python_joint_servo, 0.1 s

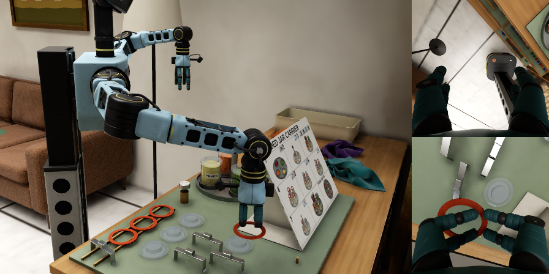R joints 90 86 -102 82 91 -78 -77, 416 -557 104, 1 -1 -100, 29 96 0, 6, tips 19 -10 109, 19 12 109, -19 12 109, -19 -12 109. L joints 164 75 -144 121 113 -99 130, 363 323 310, 0 0 -100, 0 -100 0, 112, tips 19 66 131, 19 -66 131, -19 -66 131, -19 66 131. Torso joints 705. Base. Camera 131 -1351 611, 19 93 -31, 98 -19 3
right.servo_j([1.573, 1.494, -1.786, 1.429, 1.596, -1.353, -1.341])
right.gripper.move(0.006)
right.move_thumb(0.019, -0.010, 0.109)
right.move_index(0.019, 0.012, 0.109)
right.move_middle(-0.019, 0.012, 0.109)
right.move_ring(-0.019, -0.012, 0.109)
left.servo_j([2.870, 1.304, -2.508, 2.117, 1.979, -1.726, 2.268])
left.gripper.move(0.112)
left.move_thumb(0.019, 0.066, 0.131)
left.move_index(0.019, -0.066, 0.131)
left.move_middle(-0.019, -0.066, 0.131)
left.move_ring(-0.019, 0.066, 0.131)
torso.move(0.705)
base.move(0.000, 0.000, 0.000)

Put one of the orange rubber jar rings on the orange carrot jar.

right.servo_j([1.617, 1.676, -1.722, 1.800, 1.542, -1.473, -1.139])
right.gripper.move(0.000)
right.move_thumb(0.019, -0.006, 0.106)
right.move_index(0.019, 0.006, 0.105)
right.move_middle(-0.019, 0.005, 0.105)
right.move_ring(-0.019, -0.005, 0.104)
left.servo_j([2.870, 1.304, -2.508, 2.116, 1.978, -1.725, 2.268])
